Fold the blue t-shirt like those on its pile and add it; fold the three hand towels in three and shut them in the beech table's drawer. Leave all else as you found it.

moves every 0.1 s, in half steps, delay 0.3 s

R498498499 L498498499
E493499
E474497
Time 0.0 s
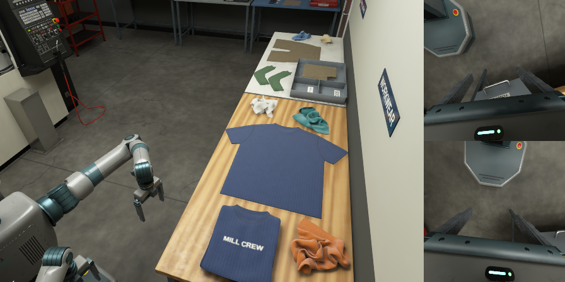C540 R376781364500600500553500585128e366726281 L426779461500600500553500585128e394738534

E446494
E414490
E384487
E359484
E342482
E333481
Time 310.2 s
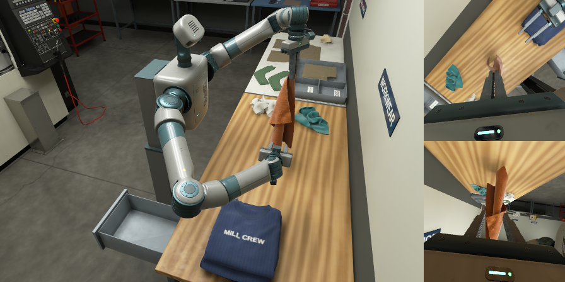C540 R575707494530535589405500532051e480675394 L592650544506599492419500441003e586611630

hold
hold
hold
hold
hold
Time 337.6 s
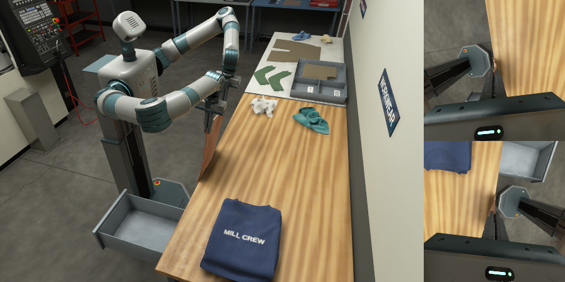C540 R496699510487599504406486532004e453626439 L515699568487599504594513468003e519613648

R562522477 L563522479
R561524480 L561522480
R561526480 L561526480
R561528480 L561528480
R561532480499500496500 L561532480499498496500e514528461
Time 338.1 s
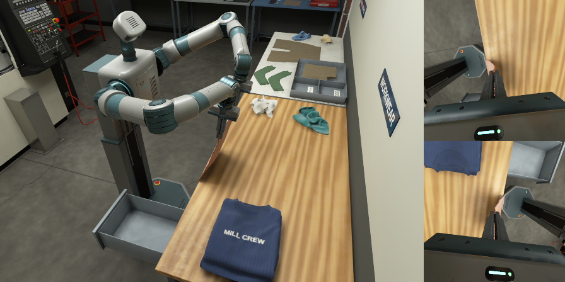C540 R509704505486599505406486532004e458629442 L529704563487599504594514468003e523618642

R559534480 L559534480
R556536479498500494500 L557536481498500494500
R555538481 L555538481
R553540482498500494500e527524525 L555540481500500494500
R553540482 L553540482
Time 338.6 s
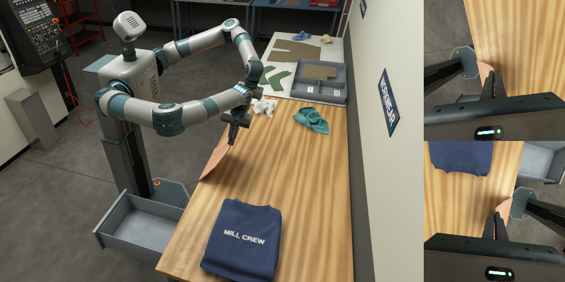C540 R523710500487599505406486532004e464635445 L542710559487599504594513468003e526624636

R551542483498500494500 L551542483498500494500
R549544483498500494500 L547544484498500494500
R547546484498500494500 L545548485498500494500e507538466
R545550485497500492500 L544550485497500492500e509538463
R543552483497500492500 L545552485497500492500e507542466
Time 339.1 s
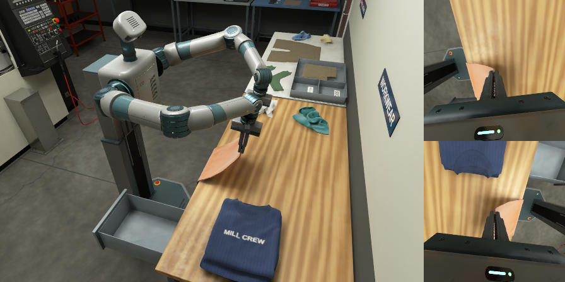C540 R534719496489599504406489532004e469640450 L554719555490599503594511468003e528632629

R543554483497500492500 L544552485497500492500e506544468
R542554486497500492500 L542556486497500492500e506546466
R540556487497500491500 L542556488497500491500
R540556487497500491500 L540558488497500491500
R538558487497500491500 L538556487497500491500
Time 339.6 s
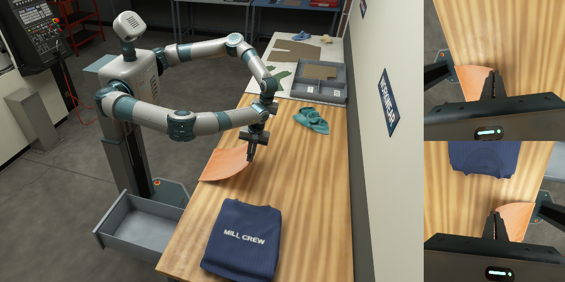C540 R545731492494600502405493532004e474649454 L565731551494600502594506468003e530641622

R538558487497500491500 L538558487497500491500
R538558487497502491500 L538558487497500491500
R536558488497500491500e518542530 L536558488497500491500e499548466
R536558488497500491500e518540530 L536558488496500489500e501546466
R533558487496500489500 L534558488496498489500
